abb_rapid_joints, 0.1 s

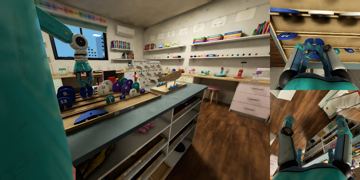R joints 123 68 -89 110 -54 91 156, 370 -196 1179, 0 0 -100, 0 100 0, 126, tips 0 -73 123, 72 0 123, 0 72 123, -72 0 123. L joints 64 129 -92 112 -72 62 39, 220 620 963, 0 0 -100, 67 74 0, 5, tips 0 5 122, 7 0 118, 0 -14 121, -14 0 121. Torso joints 449. Base. Head 52 17. Camera 134 73 1088, 59 75 -30, 78 -62 0
T_ROB_R: MoveAbsJ [122.9,67.5,-88.7,110.4,-53.9,90.6,155.9], vmax, fine, tool0;
T_ROB_R: g_MoveTo 126.1;
T_ROB_R: Set_thumb [0.0,-72.6,123.2];
T_ROB_R: Set_index [72.4,0.0,123.3];
T_ROB_R: Set_middle [0.0,72.4,123.3];
T_ROB_R: Set_ring [-72.4,0.0,123.3];
T_ROB_L: MoveAbsJ [64.4,128.7,-92.3,112.2,-71.7,61.8,39.5], vmax, fine, tool0;
T_ROB_L: g_MoveTo 5.3;
T_ROB_L: Set_thumb [0.0,4.9,121.8];
T_ROB_L: Set_index [7.1,0.0,118.1];
T_ROB_L: Set_middle [0.0,-13.8,121.0];
T_ROB_L: Set_ring [-14.4,0.0,121.4];
Set_torso [449.2];
Set_base [0.0,0.0,0.0];
Set_head [51.6,17.3];

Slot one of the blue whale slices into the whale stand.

T_ROB_L: MoveAbsJ [64.9,123.0,-83.8,108.6,-71.2,69.3,58.1], vmax, fine, tool0;
T_ROB_L: g_MoveTo 0.0;
T_ROB_L: Set_thumb [0.0,-11.1,111.5];
T_ROB_L: Set_index [-6.0,0.0,109.3];
T_ROB_L: Set_middle [1.0,4.1,111.0];
T_ROB_L: Set_ring [5.6,4.0,109.4];
Set_base [-0.2,0.0,0.0];
